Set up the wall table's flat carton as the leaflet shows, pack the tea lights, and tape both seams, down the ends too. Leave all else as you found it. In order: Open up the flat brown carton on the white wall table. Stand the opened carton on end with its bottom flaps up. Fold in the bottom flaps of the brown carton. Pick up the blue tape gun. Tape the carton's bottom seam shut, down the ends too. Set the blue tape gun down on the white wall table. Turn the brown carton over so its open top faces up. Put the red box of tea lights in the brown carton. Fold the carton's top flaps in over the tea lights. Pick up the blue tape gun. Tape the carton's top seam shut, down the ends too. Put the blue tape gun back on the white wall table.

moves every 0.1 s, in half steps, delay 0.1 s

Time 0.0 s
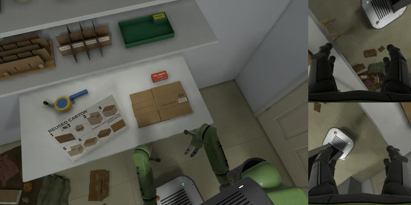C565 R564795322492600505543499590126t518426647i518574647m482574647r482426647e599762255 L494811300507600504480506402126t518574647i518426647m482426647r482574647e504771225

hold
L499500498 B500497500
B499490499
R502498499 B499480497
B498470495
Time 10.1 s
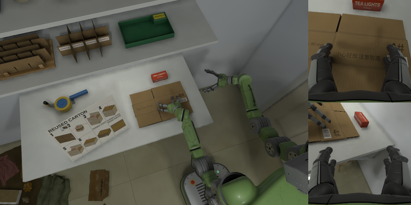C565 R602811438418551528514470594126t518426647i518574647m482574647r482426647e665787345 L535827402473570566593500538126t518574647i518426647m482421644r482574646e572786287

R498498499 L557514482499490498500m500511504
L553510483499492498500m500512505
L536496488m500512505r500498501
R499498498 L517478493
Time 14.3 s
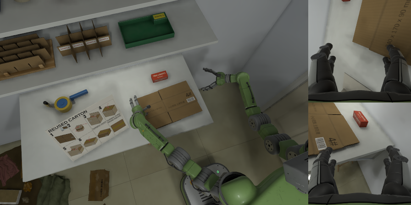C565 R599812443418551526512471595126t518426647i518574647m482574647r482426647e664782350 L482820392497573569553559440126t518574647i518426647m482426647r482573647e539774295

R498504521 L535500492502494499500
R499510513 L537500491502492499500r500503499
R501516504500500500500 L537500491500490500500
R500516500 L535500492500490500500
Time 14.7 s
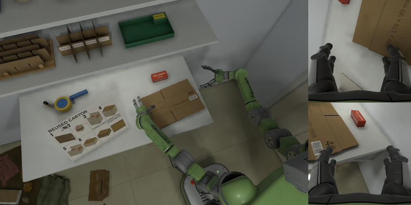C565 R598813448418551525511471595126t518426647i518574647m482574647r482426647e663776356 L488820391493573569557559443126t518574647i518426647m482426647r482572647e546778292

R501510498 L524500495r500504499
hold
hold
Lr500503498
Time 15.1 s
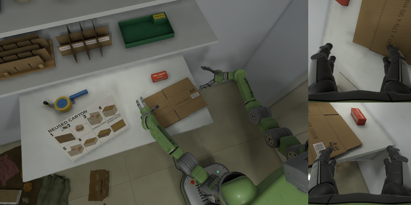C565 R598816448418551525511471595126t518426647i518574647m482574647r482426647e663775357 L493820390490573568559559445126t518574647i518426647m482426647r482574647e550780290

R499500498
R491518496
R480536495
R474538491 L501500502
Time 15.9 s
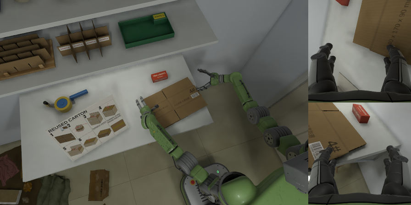C565 R593823447418552525510470595126t518426647i518574647m482574647r482429648e660775357 L492820391490573568559559445126t518574647i518426647m482426647r482575646e550780290

R482470488r500495498 L495506497519498465500
R480460489r500490497 L488510495525498455500
R480458487r500485495 L488512493526498453500
R480458489r500481494 L486514494527496451500
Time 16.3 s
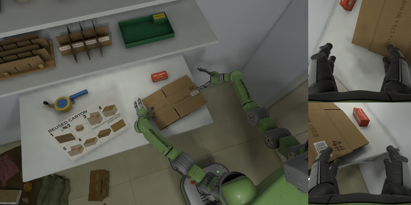C565 R592817446418552525509469595126t518426647i518574647m482574647r482439650e660776355 L490820389505566575570551449126t518574647i518426647m482426647r482572647e545779290

R482462488r500479493 L486516494527496451500r500505498
R482462488r500477491 L484518494527494451500r500506498
R482466487r500477490 L486518496526494453500r500507497
R485478490r500477490 L493512498518494468500r500508497
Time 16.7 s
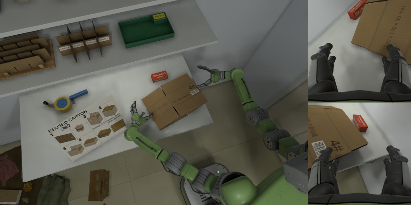C565 R590808445418552525509470595126t518426647i518574647m482574647r482432649e659776354 L486823387524549584583534457126t518574647i518426647m482426647r482571648e534777290

R489494491r500480491 Lr500509497
Rr500483492 Lr500510496
R494504493499502504500 L510498505503496497500r500512496
Rr500490494 Lr500513495
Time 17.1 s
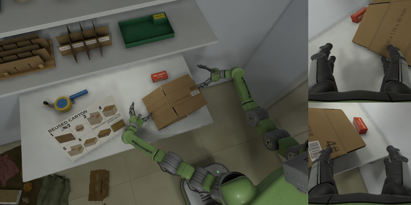C565 R589806445418553524508470595126t518426647i518574647m482574647r482420644e659775354 L484824386527542586586529459126t518574647i518426647m482426647r482569649e529775290

Rr500493496 Lr500514494
Rr500496498 Lr500514494
R491500492r500498499 L509502504r500514493
R487480491493510506500r500500499 L509506504500490485500r500515493
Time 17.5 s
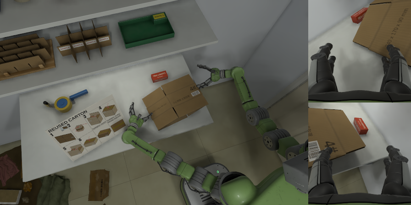C565 R589806445418552523507470595126t518426647i518574647m482574647r482417643e659775355 L484824386527542587586529459126t518574647i518426647m482426647r482571648e529775290

R484456488488514510500r500501500 L509514502499484473500r500515493
R476438482482520518500r500501500 L516520504498480463500r500515493
R468436476478526525500r500500501 L521524507499478459500e514526498
R455444467475526530500r500499500 L531518512500480465500r500510495e528540496
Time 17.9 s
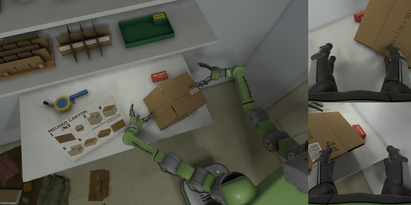C565 R586796443416549525517480596126t518426647i518574647m482574647r482424645e658775353 L485827386527539588593513466126t518574647i518426647m482426647r482577645e529776290

R443462460475524530500 L538510518502484477500r500508496
R433482455483518528500r500497499 L538504518503488489500r500506497
R430494453495512524500 L531498512503492495500r500502499
R431514455502506520500 L521496507r500497502
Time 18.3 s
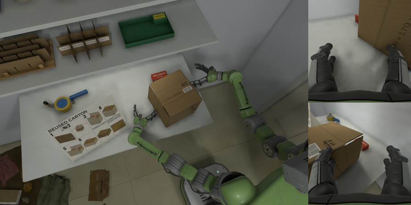C565 R575789435412537530532499595126t519426647i518574647m482574647r482425646e655781346 L491829389524535591597500474126t518572647i518426647m482426647r482584642e535782289

R434530459505502517500 L511496503r500492504
R439548461504500515500 L499496498500498500500t501503499r500491504
R444558466503500512500 L488496493t501504499
R447562469502502508500r500499499 L472496483
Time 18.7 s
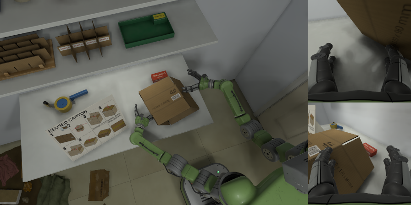C565 R561795428409526532533500594126t518426647i518574647m482574647r482425646e652788338 L492829390523534591597500476126t518572647i518426647m482426647r482576646e537784288

R457552475 L465496479r500498501
R498512492504500505500 L492496494t502503499
R542478515507500509500r500499500 L529496515r500498501
R572450533508500514500 L549496526t504505497r500498501
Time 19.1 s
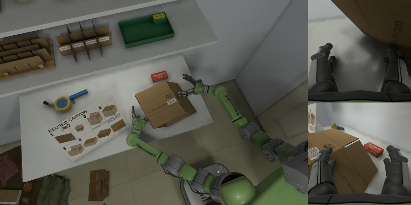C565 R556801424408522532533501594126t518426647i518574647m482574647r482426646e649790336 L488829387523534591597500476126t517573648i518426647m482426647r482575646e533782288

R584440540509500516500 L548496524
R589452541507500517500r500500501 L538494516r500499500
R589464541507502519500r500501500 L526492509502500499500
R586478538507502517500r500501500 L518488503506500498500
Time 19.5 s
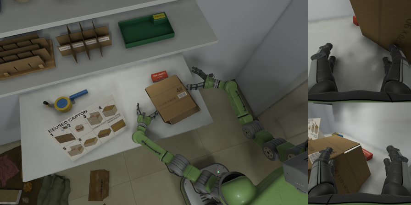C565 R573791433406510533534500594126t518426647i518574647m482574647r482424646e656791339 L496829392523535591597500476126t520576645i518426647m482426647r482573647e540785288

R578488534506502515500r500501500 L515476500513498496500t499498501r500501500
R555500524 L515450494531494493500
R527518509502502506500 L515426485549490490500r500501500
R512538497501504502500 L514430484547490491500t499499501
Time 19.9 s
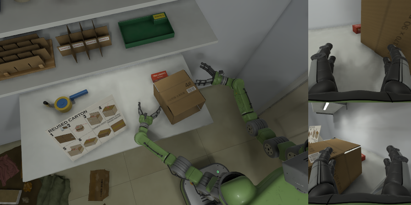C565 R586789440406501534534500594126t518426647i518574647m482574647r482426646e662790342 L499821392521520596598500478126t519575646i518426647m482426647r482574647e543788286

R507562490500506500500 L511452488533492493500
R507578488500508500500 L510476497
R507584488500508500500 L509492502
R504556491500506500500
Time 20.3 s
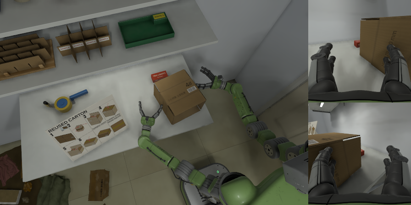C565 R587802438408500538538500592126t518426647i518574647m482574647r482426647e663793340 L501812391517501599599500483126t519574647i518426647m482426647r482574647e549793281

R503522495 L504498499502500499500
hold
hold
hold
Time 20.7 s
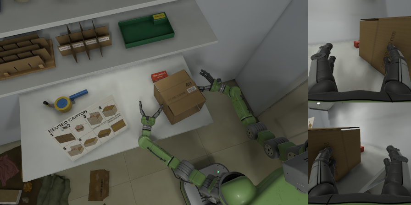C565 R588808438408500540540500592126t518426647i518574647m482574647r482426647e663795338 L502812391517500599599500483126t518574647i518426647m482426647r482574647e549793281

hold
R499496496500502500500 L507498504500502500500
R496492495498502499500 L514494506498504499500
R495468495483502492500 L512468505483502492500
R493442498468502484500r500498499 L508440500466500483500r500502499
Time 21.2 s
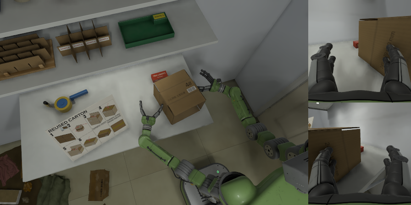C565 R588807437409501541541501591126t518428647i518574647m482574647r482428647e663795337 L502812392518501598598499482126t518572647i518426647m482426647r482572648e549793282

R498436492458504479500t500496499 L507434494457498479500
R502450487454506476500t500495498r500495498 L507446490454498478500t500505498r500505498
R505464482454510476500r500494498 L509460487453496480500
R504472478455510475500t500494498r500494498 L508466485453496480500t500506497r500506497
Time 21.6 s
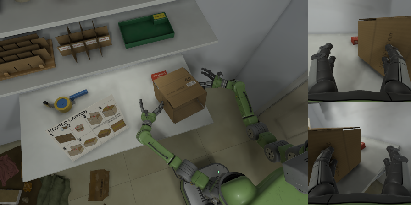C565 R588798436411523539544518588126t518429648i518574647m482574647r482429648e662792337 L503802390520523595597482484126t518571648i518426647m482426647r482571648e550786281

R504480472455510473500t500494498r500494498 L509472481451498481500t500506498
R507482467455510473500r500493498 L510476476451498481500r500506497
R508488464455510475500t500494497r500493497 L510482476451498483500t500507498r500507497
R510494464455510475500t500494497 L512486476450500485500t500507497
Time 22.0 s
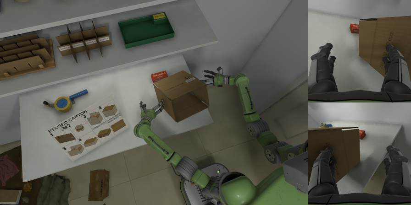C565 R590794432420550533554535577126t518428647i518574647m482574647r482428648e660785339 L504798386524550583593464494126t518572647i518426647m482426647r482572647e547775284

R508500464455510473500r500493497 L512492478450500485500
R507504467455508473500t500494498r500493497 L513496480450500485500t500506497
R505510467455506473500e485462519 L512504482450500485500e470448548
R504516472455506475500r500492497 L510508485450500485500t500506498r500506498e469458553
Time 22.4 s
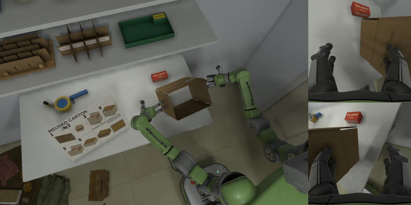C565 R593795425432571519565546560126t518427646i518574647m482574647r482428647e658776343 L505797381532571563588454508126t518573647i518426647m482426647r482574646e543763290

R504522476455504475500e484460523 L511514487451500487500t500507498e468466557
R501524481458502477500 L509518489453500489500e470466556
R500534485463500481500r500492496 L510526493460500491500e475478551
R497528490471500485500 L510524497469500492500r500505498
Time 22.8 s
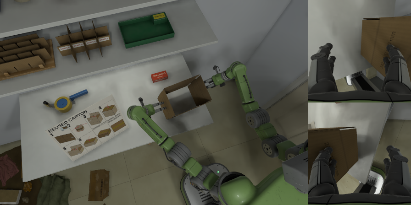C565 R596801420446584498575550544126t518426647i518574647m482574647r482427647e654767350 L506801377540584537583450523126t518574647i518426647m482426647r482574646e536756299

R497534488476500488500e484452530 L512530497475500493500e482494538
R498528492483500490500e484452525 L507526496481500493500e484500532
R509520495490500495500e495472520 L496518495489500497500
R521508502 L485506490t501507496
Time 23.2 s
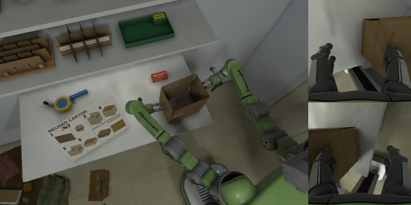C565 R596807419453586482579551535126t518426647i518574647m482574647r482427647e651757357 L506807375546586522580449532126t518574647i518426647m482426647r482575646e532753306

R531498508 L475498486t501504497r500502499
R534492511502500499500t500502501r500503502 L471488485t500497501r500497501
R522476512516492499500t500504502r500506503 L472450496509494504500t499495503r500496502e486486494
R509458516534486501500 L474406510520488503500t499495503r500496502e494478485
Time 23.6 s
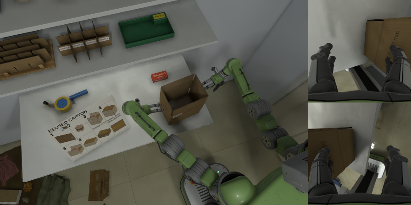C565 R601808421453586481580550534126t518422645i518574647m482574647r482420644e653756358 L502807374546586520580450533126t519579644i518426647m482426647r482578645e528751307

R501446512544482502500t500502501 L479378512525484501500t500497501e494472481
R502442508545484504500t500501500 L489372513527484499500e495462483
R503442503545484504500t500501500e503538468 L509376518527484499500e511466480
R503442503545484504500e501524483 L531384527525484501500e527482484
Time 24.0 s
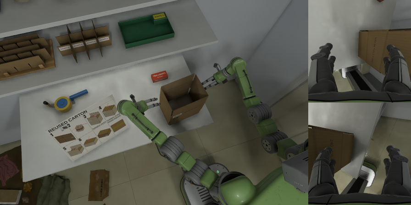C565 R602799425453588500574539554126t518426647i518574647m482574647r482425646e654760353 L497786377543583537577445533126t518574647i518426647m482426647r482574647e527746302

R504444499542486502500 L563410532523486508500
R505440496542486502500 L588432533518488513500
R506440492542488502500 L606456528515488516500
R505440490542488502500 L610468522513488517500
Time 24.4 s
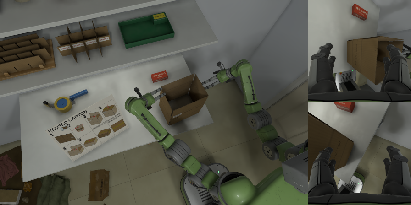C565 R602787426450584522567521571126t518426647i518574647m482574647r482425647e656767345 L507766384533577554577444532126t519574646i518426647m482426647r482574647e537747299

R503446489536490502500 L601482517512490513500
R502458491530492502500 L581488514509494510500
R498474494517496501500e502508491 L546496508e525522501
R497490497506498500500 L518498503
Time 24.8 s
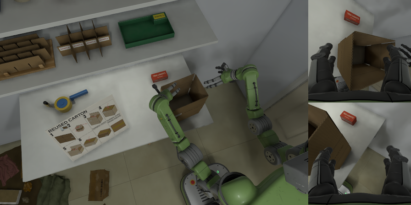C565 R603775424447575539561502579126t518426647i518574647m482574647r482425647e657772340 L526762388521575562580450534126t519574646i518426647m482426647r482574647e551755296

hold
hold
hold
R503498497
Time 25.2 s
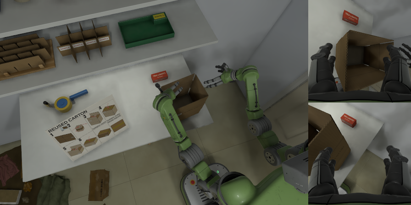C565 R602774424447574541560500580126t518426647i518574647m482574647r482425647e657772339 L528762389521575563580450533126t519574646i518426647m482426647r482574647e552756296

L503498495
R504500499 L503500495
R504500499
hold
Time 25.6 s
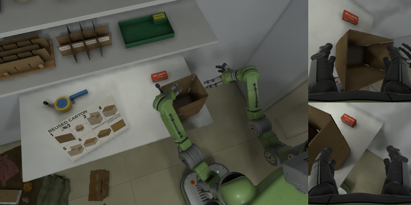C565 R602774424447574541560500580126t518426647i518574647m482574647r482425647e657772339 L528762388521575563580450533126t519574646i518426647m482426647r482574647e552757296

hold
R479496492500498500500 L519498507500498500500
R454496486 L537498514498498499500
R440496478 L552500522495502497500
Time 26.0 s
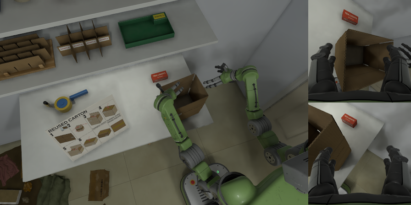C565 R600774423446574540560500580126t518426647i518574647m482574647r482425647e656772339 L530762390520575563580450534126t519574646i518426647m482426647r482574647e553757296

R436496473 L555504524491506496500
R435500471 L555518524486508494500
R437508470 L551532525485510492500
R445524474t501494498 L544550523485510490500m500507503
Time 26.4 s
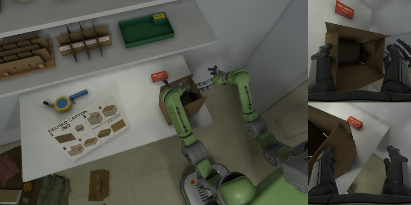C565 R587774419447574540560500580126t518430648i518574647m482574647r482427647e650771337 L541764394525579555580451535126t519574646i518426647m482420644r482574647e556754300

R454544478t500494498 L534558517485510492500m500509504
R469562486t500498499r500494498 L522554510490506493500m500510505
R486562494r500492497 L512544505494504493500m500512505
R504512501t500501500r500494497 L505528503m500513506
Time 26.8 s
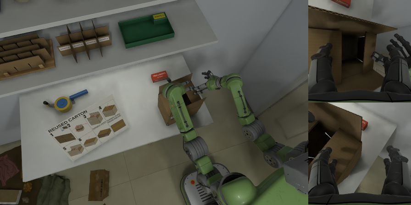C565 R580782415446574539559501580126t519425646i518574647m482574647r482428648e647775334 L547773397530583546580452535126t519574646i518426647m482420644r482574647e558753305

R524456505r500495498 L505516503500500500500m500514505
R557436511 L509510502496500509500
R586450511502500499500r500499500 L513514501493500519500
R602462508505500505500r500503501 L515516502491500526500m500503501
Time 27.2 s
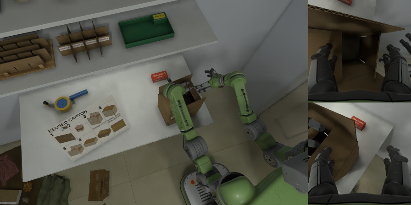C565 R586775417446574540560500580126t519426646i518574647m482574647r482422645e649773335 L547776398527586543582456536126t519574646i518426647m482431648r482574647e559754306

R598466501513502515500 L516518504489498528500m500501501
R574466481528508532500r500503501 L515520502489498528500m500499500
R546460458543514548500 L511524501489500526500m500499500
R527456442554516559500 L508526500489500526500m500499499
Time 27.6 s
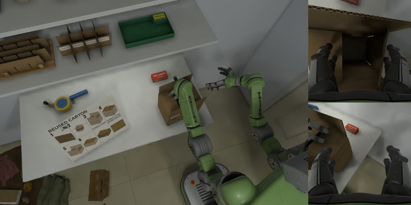C565 R603768416437559551563499578126t519426646i518574647m482574647r482425646e660778330 L550780399509593536589476539126t519574646i518426647m482430648r482575647e564754308

R520454438557516561500 L506526498489500526500m500499499
R508460441551514556500 L504526499488498524500m500497499
R488466445543512548500 L502524501492498521500r500497501
R455480451527506530500 L501520502496500514500m500496499r500496501
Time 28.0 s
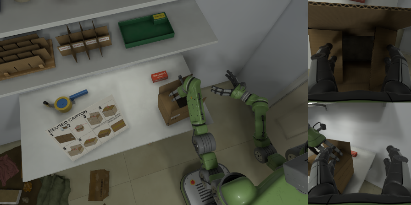C565 R607758405430509571571499570126t519426646i518574647m482574647r482426646e669797305 L551784399492596528592495540126t519574646i518426647m482429648r482577646e569754311

R430492458514502513500e502510477 L500514500498500507500r500496501e504518507
R442498473505500505500 Lm500498499
R474500489 Lr500497501
hold
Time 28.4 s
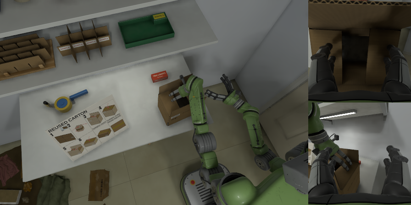C565 R596755398431496573573500569126t519426646i518574647m482574647r482426646e670801296 L551785399489596527592499540126t519574646i518426647m482426647r482575646e571756313

hold
Lr500497502
R499500498 L497508497r500497502
R498500499
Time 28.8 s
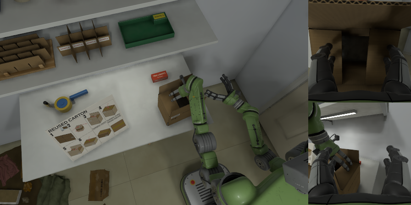C565 R596755398431496572573500569126t519426646i518574647m482574647r482426646e670801296 L551785399489596527592499540126t519574646i518426647m482426646r482574646e571756313

R496502499
Lr500496502
hold
hold
